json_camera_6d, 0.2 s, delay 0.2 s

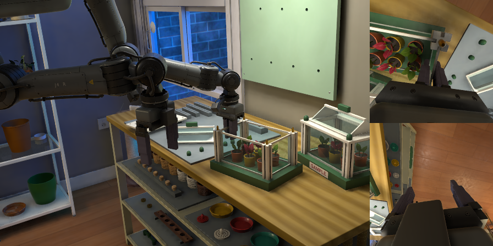R -62 71 1017, 7 94 32, -59 30 -75, 94. L 168 45 1487, 8 94 32, -65 -20 73, 15. Base. Camera 643, -7 -94 -32
{"right": {"position": [-0.062, 0.071, 1.017], "rotation": [0.806, 0.133, -0.577, -0.587, 0.302, -0.751], "gripper": 0.094}, "left": {"position": [0.168, 0.045, 1.487], "rotation": [-0.755, 0.267, -0.599, -0.651, -0.200, 0.732], "gripper": 0.015}, "base": [0.000, 0.000, 0.000]}

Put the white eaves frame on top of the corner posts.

{"right": {"position": [-0.062, 0.071, 1.017], "rotation": [0.806, 0.133, -0.577, -0.587, 0.302, -0.751], "gripper": 0.094}, "left": {"position": [0.165, 0.008, 1.475], "rotation": [-0.755, 0.267, -0.598, -0.651, -0.200, 0.732], "gripper": 0.015}, "base": [0.000, 0.000, 0.000]}
